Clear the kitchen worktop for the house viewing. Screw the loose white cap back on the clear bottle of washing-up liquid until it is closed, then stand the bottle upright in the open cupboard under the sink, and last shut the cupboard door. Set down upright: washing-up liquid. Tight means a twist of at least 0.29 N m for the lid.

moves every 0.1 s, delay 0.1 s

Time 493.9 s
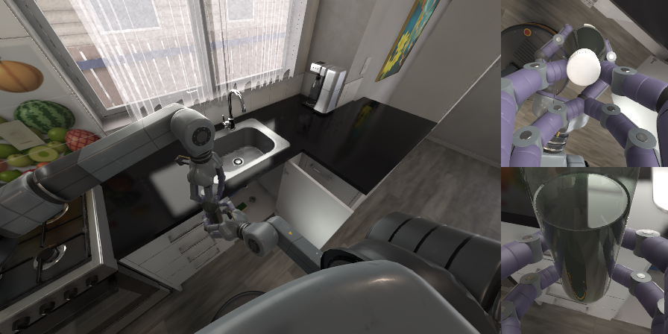C547 R460665334430546555562500578053t522464675i522536675m478537675r478463675e590627231 L465624333500600500535500594024t522520675i522477675m478494675r478506675e381570269

L498499497500519500500
L498500497500519500500
L498500497500519500500
L498499497500519500500
L498499497500519500500
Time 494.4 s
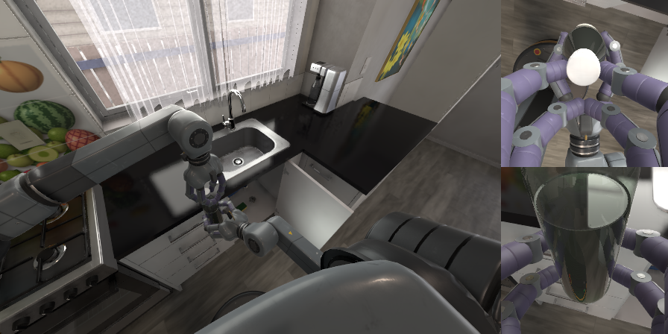C547 R460665334430546555562500578053t522464675i522536675m478537675r478463675e590627231 L464624332500600500567500574024t522520675i522477675m478494675r478506675e380569268

L497499497500519500500
L497499498500519500500
L497500498500519500500
L497500498500518500500
L497499498500518500500
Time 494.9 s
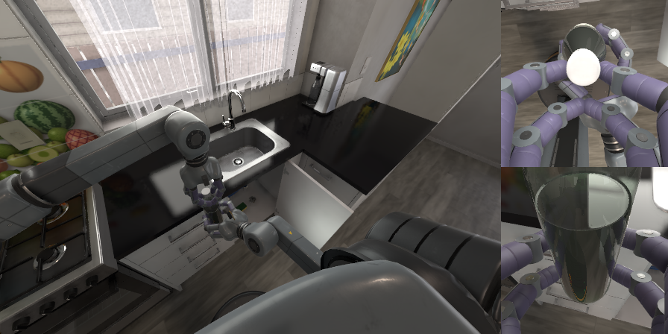C547 R460665334430546555562500578053t522464675i522536675m478537675r478464675e590627231 L462624330500600500589500545024t522520675i522477675m478494675r478506675e378568266

L496499499501519500500
L496499499501519500500
L497499499500518500500
L498499500500512500500
L499500500500505500500
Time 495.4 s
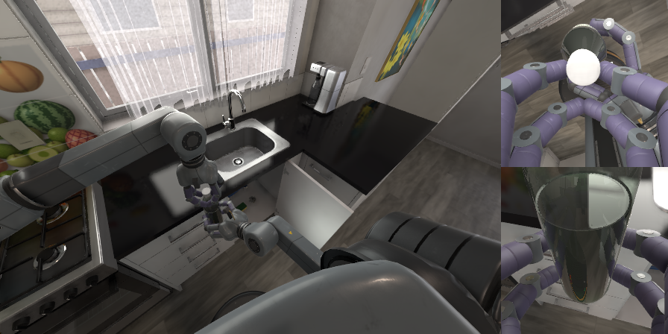C547 R461665334430546555562500578053t522464675i522536675m478537675r478464675e590627231 L461624330500600500599500511024t522520675i522477675m478494675r478506675e377567265

Lt500476489i499538481m500536476r500463476
L500499500t500482493i499530487m500529483r500471483
Lt500488496i499521492m500521489r500479489
L499499500500506500500t500488496i499520492m500520490r500480490
L497500500500514500500i499520492
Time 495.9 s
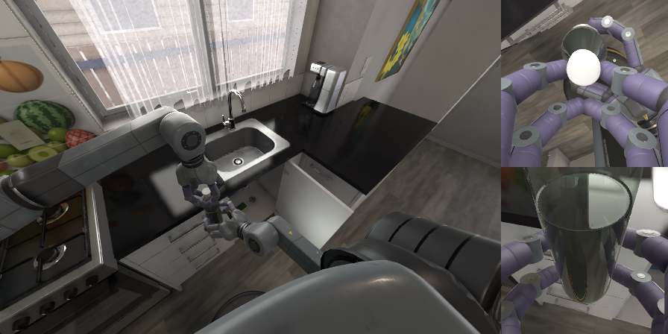C547 R461665334430546555562501578053t522465675i522536675m478537675r478464675e590627231 L460624330500600500600500505025t522521676i522477675m478494675r478507675e377567265

L496500500500518500500t500484494i499524490m500524487r500476487
L496499500500519500500t500480491i499529487m500529483r500471483
L497499500500520500500t501477490i499533485m500533480r500467480
L497500500501519500500t501474488i499537481m500536476r500463476
L497500501501519500500t500472487i499541479m500540473r500460473
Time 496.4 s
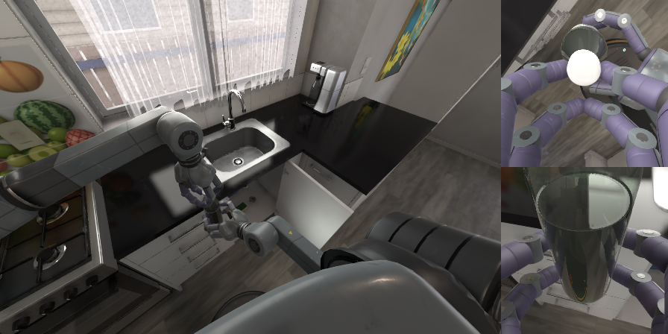C547 R460665334430546555562501578053t522465675i522536675m478537675r478464675e590627231 L458624330500600499597500474024t522521675i522477675m478494675r478506675e376566264

L497500502500519500500t500471485i499542477m500541471r500459471
L497499502500519500500i499542477
L497499502500519500500i499542477
L497500502500519500500
L497500502500519500500
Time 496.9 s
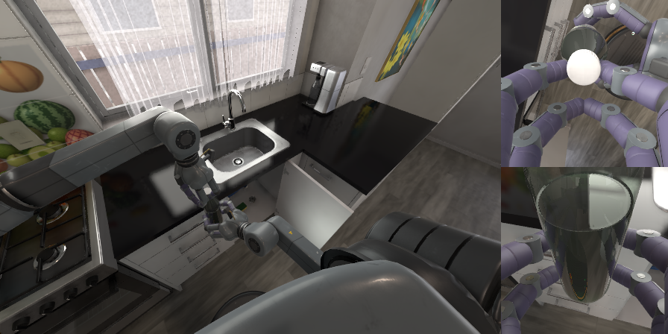C547 R461665334430546555562501578053t522465675i522536675m478537675r478464675e590627231 L457624331500600500581499441023t522520675i522478675m478494675r478506675e375565263

L498499502501519500500
L498499502501518500500
L498500503500518500500
L498500503500519500500
L499499503500519500500
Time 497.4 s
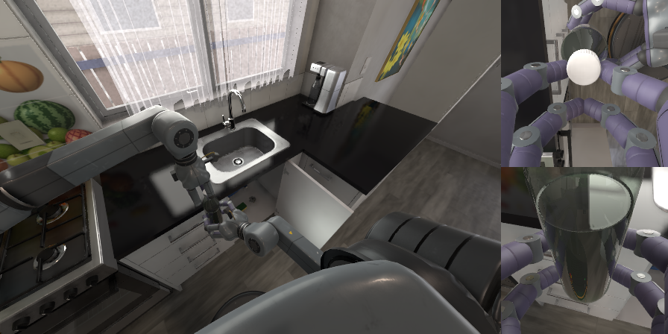C547 R461665334430546555562501578053t522465675i522536675m478537675r478464675e590627232 L455624332500600500555500416023t523520675i522478675m478494675r478506675e375565263

L499499503500519500500
L499499503500519500500t500475488i500537481m500537476r500464476
L499499503501519500500t499481492i500529487m500529483r500471483
L500499502501513500500t499485494i500524490m500524487r500476487
L500500501t499482493i500528488m500528484r500472484
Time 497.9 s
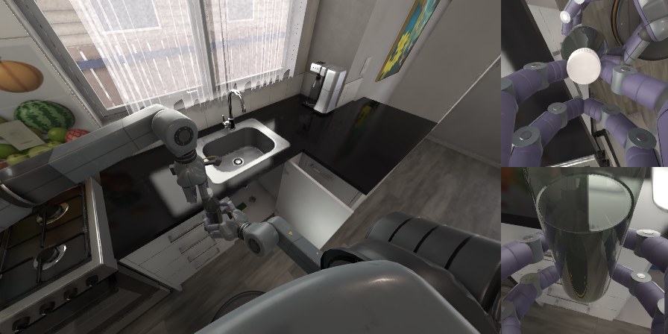C547 R461665334430545555562501578052t522465675i522536675m478537675r478464675e590627231 L454624334500600500521500402023t523520675i522478675m478494675r478506675e375564263

Lt499478491i500532485m500533480r500467480
Lt499475489i500536482m500536477r500464477
L500499500500501500500t499470485i500541477m500541471r500459471
L500499500500504500500
L500499501500507500500
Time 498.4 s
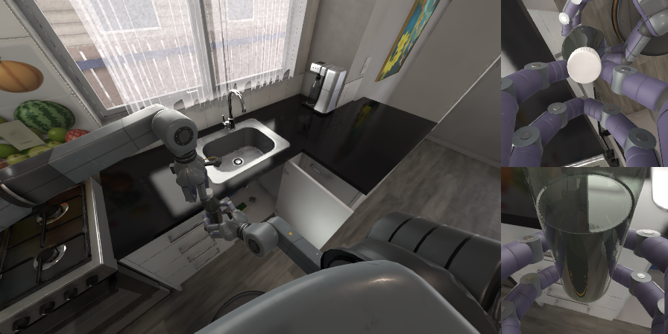C547 R461665334430545556563501578052t522465675i522536675m478537675r478464675e589627231 L454624334500600500518500402023t523521675i522478675m478494675r478506675e375564264

L501500501500506500500m500541471
Rt500520494i500469490
L501499500
hold
Lt500476489i500534483m500536477r500464477
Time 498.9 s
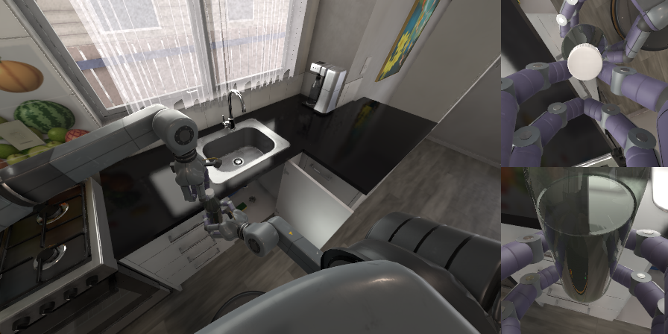C547 R461665334430545555562501578052t522465674i522536675m478537675r478464675e590627231 L454624334500600500511500401020t522519675i522480674m478494675r478506675e375564264

Lt500490496i500515494m500516492r500484492
Lt500501500i500499500m500499500r500501500
Lt500502500i500498500m500498500r500502500
Lt500502500i500497500m500498500r500502500
Lt500502500i500497500m500497500r500503500
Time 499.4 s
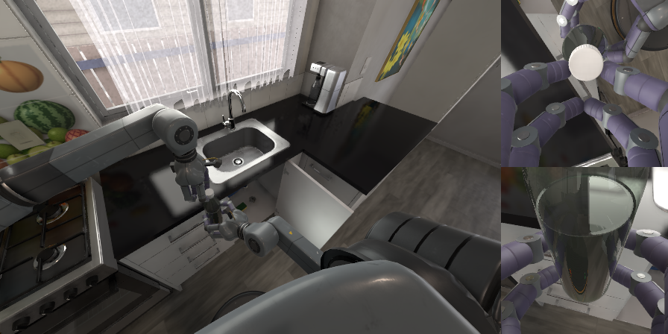C547 R461665334430545555562501578052t522465674i522536675m478537675r478464675e590627231 L454624334500600500511500401026t522523675i522478674m478491676r478509676e375564264

Lt500510500i500489501m500484500r500516500
Lt500514500i500489501m500479500r500522500
Lt500512500i500493501m500482500
Lt500502500i500499501
Lt500495500
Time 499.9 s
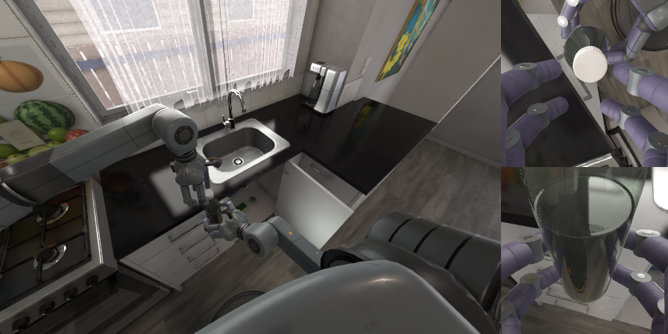C547 R460665334430545555562500578051t522465674i522536675m478537675r478464675e590627231 L454624335500600500511500401052t522538675i522467675m478471676r478529676e375564264

Lm500498500
hold
Ri500470491 L500500500500501500500
hold
hold
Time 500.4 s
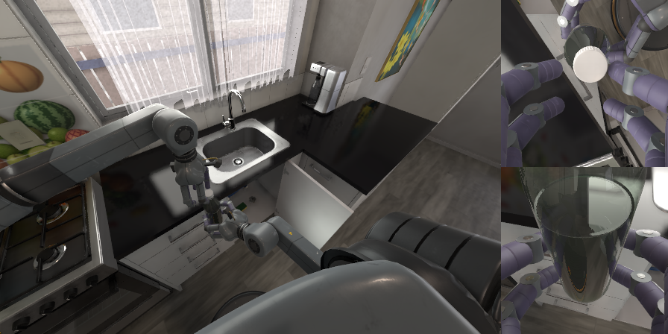C547 R461665334430545555562500578051t522465674i522536675m478537675r478464675e590627231 L454624335500600500510500400045t522532675i522468676m478469676r478531676e375564264

L502499497
L505498496t500497500i500504500m500504500r500496500
Lt500496500i500505500m500505500r500495500
Lt500496500i500505500
L500500499t500496500i500505500m500505500r500495500
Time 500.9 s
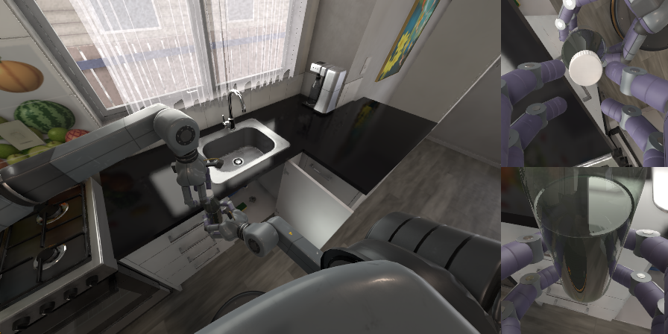C547 R460665334430545555562500578051t522465674i522536675m478537675r478464675e590627231 L456624334500600500510500400038t522529675i522472676m478472676r478528676e375564264

Lt500496500i500505500m500505500r500495500
Lt500496500i500505500m500505500
Lt500496500i500505500m500505500r500495500
Lt500501500i500499500m500505500r500496500
Li500499500m500505500r500496500
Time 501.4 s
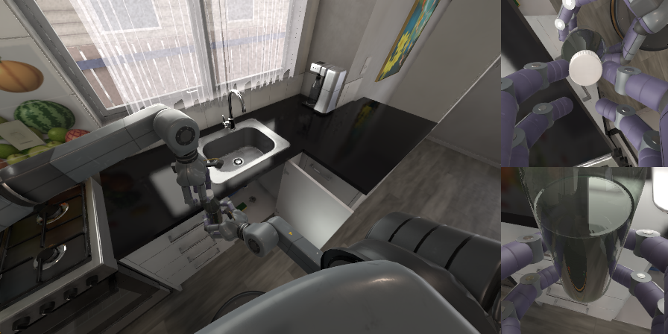C547 R461665334430545555562500578051t522465674i522536675m478537675r478464675e590627231 L456624334500600500510500400028t522524676i522477676m478479676r478521676e375564264

Lt500501500m500505500r500495500
Lm500505500
Lt500501500m500505500r500495500
Lm500505500r500495500
Lm500505500r500495500
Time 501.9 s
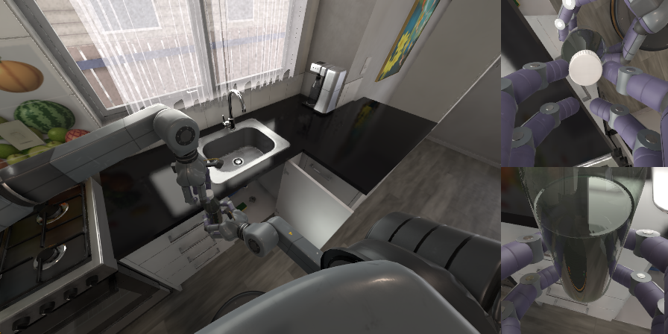C547 R461665334430545555562500578051t522465674i522536675m478537675r478464675e590627231 L456624334500600500510500400031t522526676i522476676m478486676r478515676e375564264

Lm500505500r500495500
Lm500505500r500495500
Lm500505500r500495500
Lt500495499i500508497m500507497r500493497
Lt500483494i500526490m500523487r500477487
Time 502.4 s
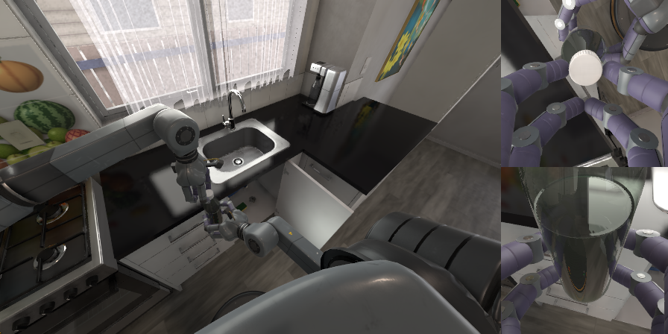C547 R461665334430545555562500578051t522465674i522536675m478537675r478464675e590627231 L456624334500600500510500400030t522526675i522477676m478493676r478509676e375564264

Lt500472488i500540480m500537475r500463476
Lt500470486i500543476m500541471r500459472
Lt500470486i500542477
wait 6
L500499501500507500500
L500499502500512500500
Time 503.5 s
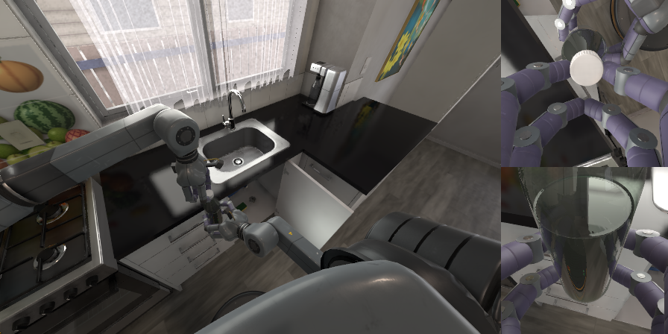C547 R461665334430545555562500578051t522465674i522536675m478537675r478464675e590627231 L456624334500600500506500400024t522523675i522480675m478494675r478507675e376564264

L501499501500509500500
L501499500t500473488i500539480m500538475r500463476
Lt499472487i500540479m500539474r500462475
Ri501471492m501467490r501532489 Lt499470486i500542477m500540472r500460473
Lt500477490i500533484m500532480r500468481
Lt500492497i500512496m500512495r500488495
Lt500501500i500499500m500499500r500501500
Lt500502500i500498500m500498500r500502500
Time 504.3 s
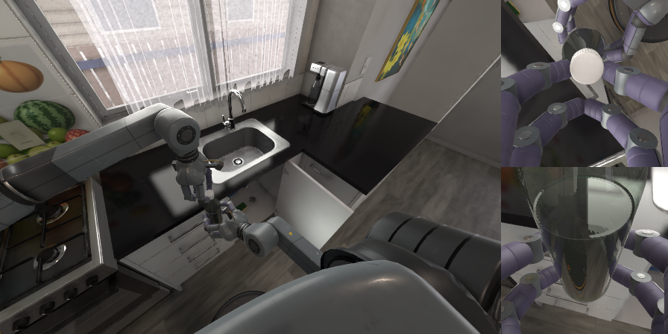C547 R461665334430545555562500578051t522465674i522535675m478537675r478464675e590627231 L456624334500600500498500400024t523523675i522480675m478494675r478507675e376563265

Lt500503500i500497500m500497500r500503500
Lt500504500i500497500m500497500r500503500
Lt500507500i500493500m500486500r500515500
Lt500504500i500495500m500483500r500516500
Lt500500501i500498500m500485500r500514500
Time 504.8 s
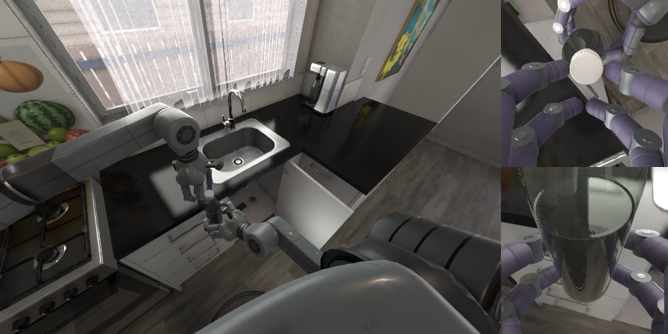C547 R461665334430545555562500578051t522465674i522535675m478537675r478464675e590627231 L456624334500600500498500400039t522531675i522473675m478484675r478517675e376563265

Lt500496501
Lr500503501
hold
hold
hold
L502499499
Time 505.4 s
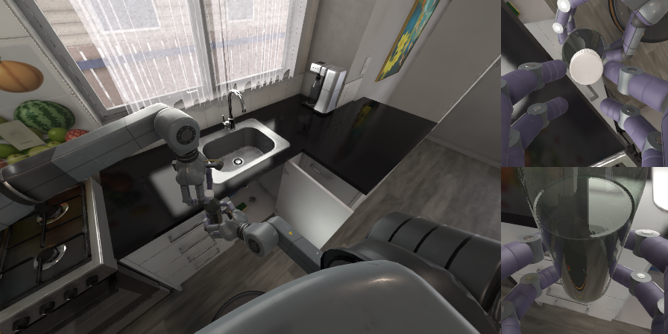C547 R461665334430545555562500578051t522465674i522535675m478537675r478464675e590627231 L456624334500600500498500400036t523528676i522472675m478473675r478528676e376563265

L504499499t500495500i500503501m500503501r500495500
L503500499i500504501m500504501r500494500
Lt500495500i500504500m500504500r500494500
Ri501471491m501467489r501532489 Lt500499500i500506500m500506500r500494500
Ri501471491m501467489r501532489 Li500501500m500506500r500494500
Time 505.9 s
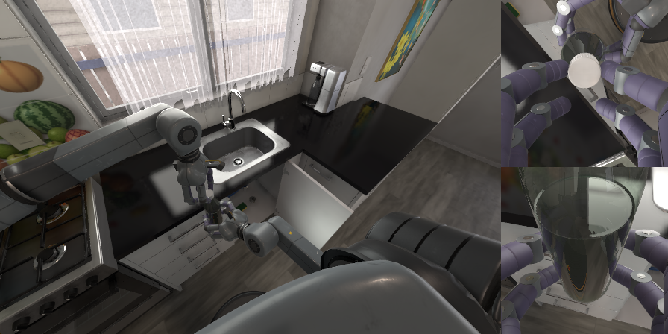C547 R460665334430545555562500578051t522466674i522535675m478537675r478464675e590627231 L457624334500600500498500400029t523523676i522475676m478476676r478522676e376563265

Rt499519495i501471492m501467490r501532490 Lm500505500r500494500
Ri501471492m501467490r501532490 Lm500506500r500494500
Ri501471491m501467489r501532489 Lm500506500r500494500
Ri501471491m501467489r501532489 Lm500506500r500494500
Ri501471491m501467489r501532489 Lm500506500r500494500
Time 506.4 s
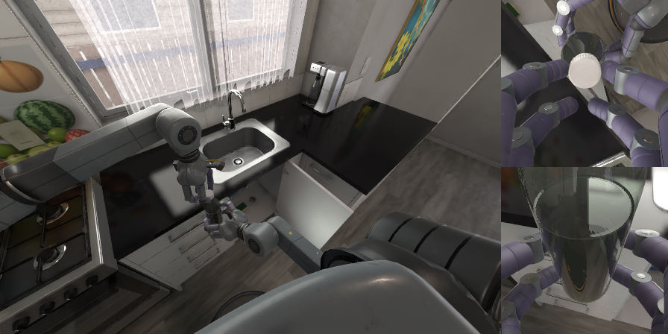C547 R460665334430545555562500578051t522465675i522535675m478537675r478464675e590627231 L457624334500600500498500400030t523524676i522475677m478486676r478512676e376563265

Ri501471491m501467489r501532489 Lm500506500r500494500
Ri501471491m501467489r501532489 Lm500506500
Ri501471491m501467489r501532489 Lt500493498i500510497m500508496r500492496
Ri501471491m501467489r501532489 Lt500482493i500526490m500522488r500477487
Ri501471491m501467489r501532489 Lt500475489i500535484m500531481r500468480
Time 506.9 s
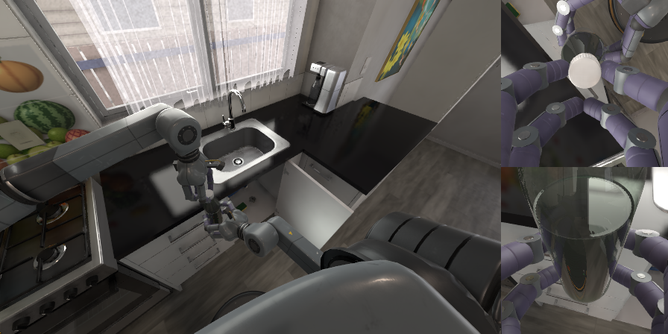C547 R460665334430545555562500578051t522465675i522535675m478537675r478464675e590627231 L457624334500600500498500400027t523523676i522477676m478492676r478507676e376563265

Ri501471491m501467489r501532489 Li500534484
Ri501471491m501467489r501532489 Lt500475489i500535483m500531481r500468480
Li500536483m500532481
Lr500467480
L500499500500501500500
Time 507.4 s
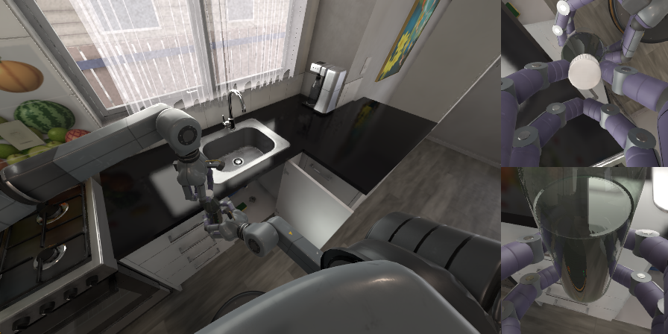C547 R460665334430545555562500578051t522465675i522535675m478537675r478464675e590627231 L457624334500600500498500400024t523521675i522478676m478493675r478506675e376564265

L500499500500504500500
L500499501500508500500
L501499502500510500500t499477490i500533485m500529483r500470482
L501499501500510500500t499483494i500525490m500522489r500477488
L500499500500506500500t499480492i500530487m500526485r500473485
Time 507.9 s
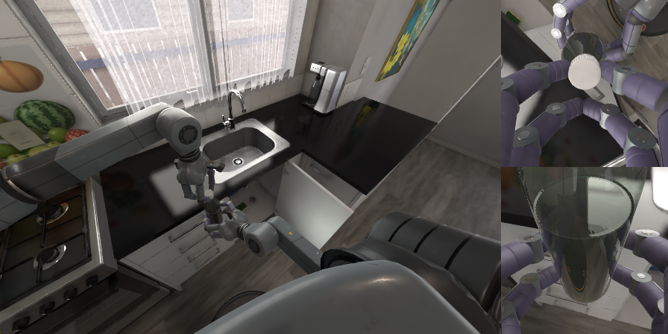C547 R461665334430545555562500578051t522465675i522535675m478537675r478464675e590627231 L457624335500600500486500401024t523521675i522478676m478493675r478505675e377563265

Lt499476490i500534484m500530482r500469481
L500500500t499473488i500538481m500534479r500465478
Lt499470486i500542478m500538475r500462474
Lt499469484i500544475m500540472r500460471
hold
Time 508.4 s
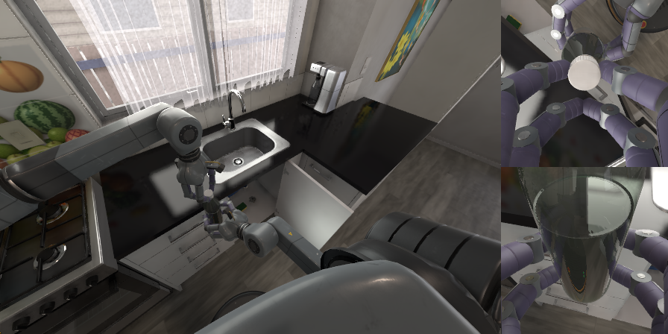C547 R461665334430546556563500578051t522465675i522535675m478537675r478464675e589627230 L457624335500600500483500401024t523521675i522478676m478493675r478505675e377563266

L500499500500503500500m500540473r500460472
L500499500500506500500
L500499500500506500500
hold
hold
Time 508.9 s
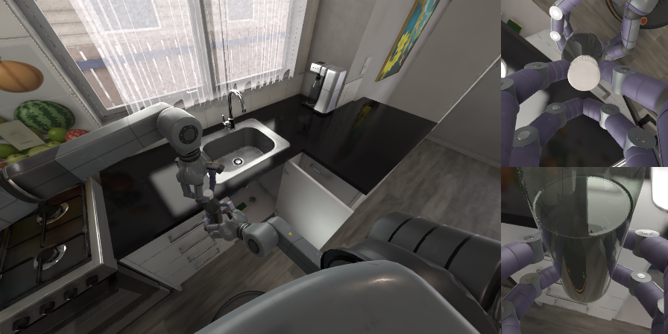C547 R461665334431546556563500578051t522465675i522535675m478537675r478464675e589627230 L457624335500600500477500403023t523520675i522478675m478493675r478505675e377563266

Lt499477489i500535483m500531481r500468480
L500499500t500492497i500513496m500512495r500488495
Lt500501500i500499500m500499500r500501500
Lt500502500i500498500m500498500r500502500
Lt500502500i500497500m500497500r500503500
Lt500503500i500497500m500497500r500503500
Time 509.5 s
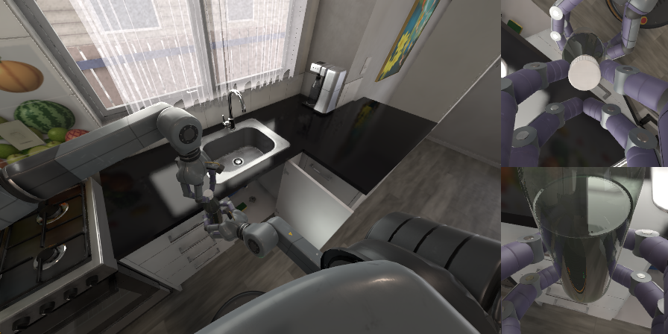C547 R461665334430546556562500578051t522465675i522535675m478537675r478464675e589627231 L457624335500600500477500403028t523523676i522476676m478491675r478507676e377563266

Lt499511500i500490500m500482500r500518500
Lt499510500i500493500m500482500r500520500
Lt499505500i500498500
Lt500498500i500502500
L500498500t500498500i500500499m500495501r500506501
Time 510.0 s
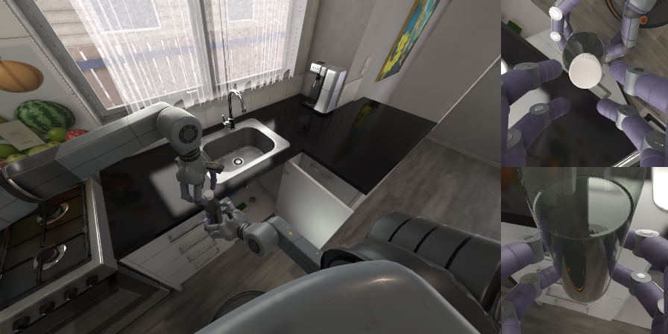C547 R461665334430545555562500578051t522465675i522535675m478537675r478464675e590627231 L457623335500600500477500403047t522534676i522468676m478473675r478526675e377563266

L500489500i500499500
R502499501 L501478498r500503500
R508499507 L504471493500498500500
R515499514500501500500 L507472486500494500500
R522499520500502500500 L514481474500489500500
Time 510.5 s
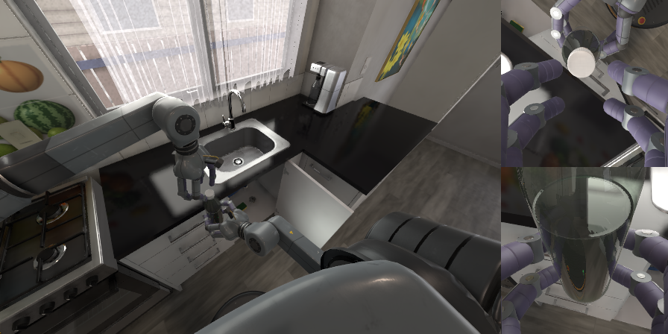C547 R463665336430545555562500578051t522465675i522535675m478537675r478464675e593626234 L458614333500600500479500402044t522532676i522468676m478469676r478532676e377559266

R526499523500502500500 L518490465500484500500
R527499525500502500500 L519497461500482500500
R526499525500502500500 L518501462500482499500
R526499525500503500500 L516506468500483499500
R526499525 L513511474501483498500
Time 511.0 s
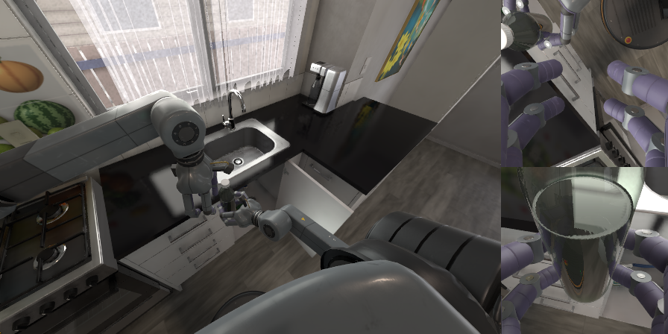C547 R475665348432546557565500576051t522465675i522535675m478537675r478464675e602622242 L466610316500600501506501400045t522532676i522468676m478469676r478532676e374559263

R527499525501502500500 L510517478502482498500
R526498524501503500500 L508522482502482498500
R522499520e510491510 L506525486502483497500
R516499515e508492509 L504528489503483497500
R508499508500501500500e504496505 L503530491504483497500
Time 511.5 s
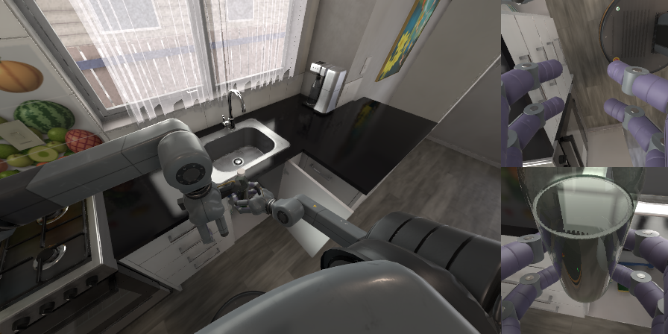C547 R489665361434545560568500574051t522465675i522535675m478537675r478464675e611615252 L471620305503600505539504408045t522532676i522468676m478469676r478532676e372564260

R502499502e500500501 L503530492504483497500
Re498501498 L503530492504483497500
L503528493504484497500
L502522494503488498500
L502515495502492498500
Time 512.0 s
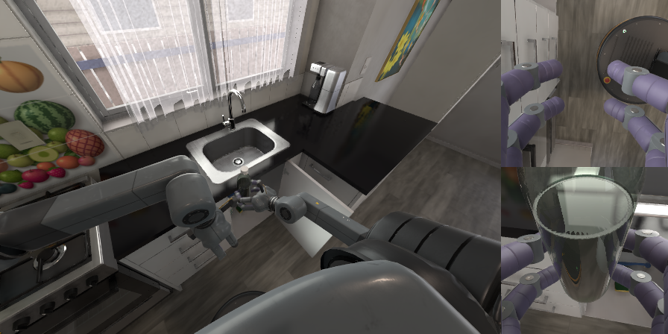C547 R492665363435545561568500573051t522465675i522535675m478537675r478464675e612614253 L473637301505599514567507426045t522532676i522468676m478469676r478532676e370572255

L501508498501496499500
hold
hold
hold
R500501499 L500502499
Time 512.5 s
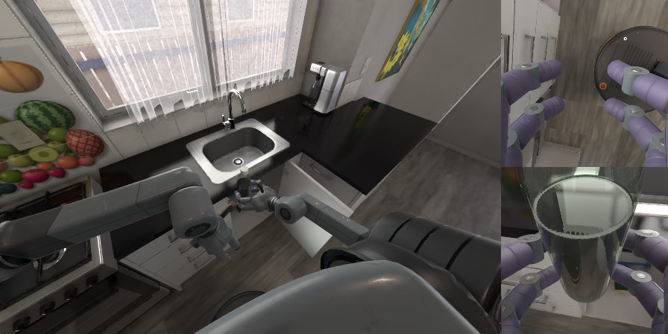C547 R492665363435545561568500573051t522465675i522535675m478537675r478464675e612614253 L473641300505599516572507431045t522532676i522468676m478469676r478532676e370574254

R500506499e500507500 L500506499e500505500
R500511500e500513500 L500511500e499511500
R501515500e500517499 L500515500e500516500
R500517500e500518500 L500519500e500519500
R500522499e501519501 L500524499e500521499
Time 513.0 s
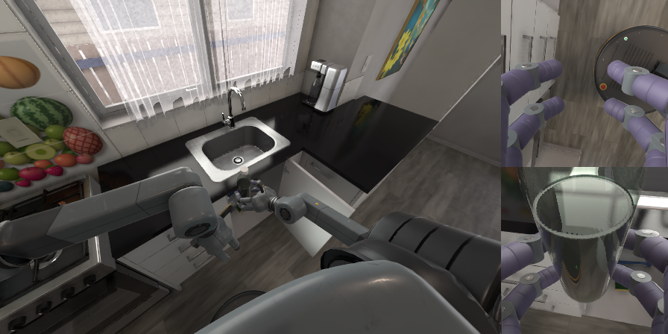C547 R492665363435545561568500573051t522465675i522535675m478537675r478464675e612615253 L473642300505599516572507431045t522532676i522468676m478469676r478532676e370575254

R500523499e500520501 L500524499e500521499
R501521500e500520500 L500521500e500520500
R500518500e500520500 L500519500e500520500
R500518500e500520500 L500519500e500520500
R500518500e500520500 L500520499e500520500
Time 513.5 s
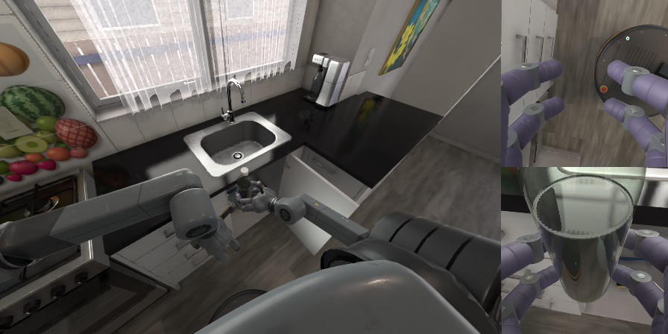C547 R492667363435545561568500573051t522465675i522535675m478537675r478464675e612614253 L473643300505599516572507431045t522532676i522468676m478469676r478532676e370575254

R501519500e500520500 L500521499e500520500
R500518499e501520500 L500520500e500520500
R500519499e500521500 L500520500e500521500
R500520500e500521499 L500521500e500521499
R501520500e500520500 L500520499e500520499
